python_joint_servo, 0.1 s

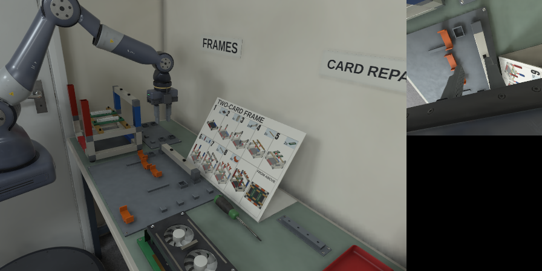R joints 21 42 70 0 68 -99, 546 -189 175, 0 1 -100, 98 -21 -1, 37. Torso joints 516. Base. Camera -63 -953 547, 68 61 -41, 68 -73 5
arm.servo_j([0.373, 0.736, 1.226, 0.004, 1.185, -1.735])
arm.gripper.move(0.037)
torso.move(0.516)
base.move(0.000, 0.000, 0.000)

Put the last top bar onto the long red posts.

arm.servo_j([0.440, 0.822, 1.200, 0.003, 1.117, -1.805])
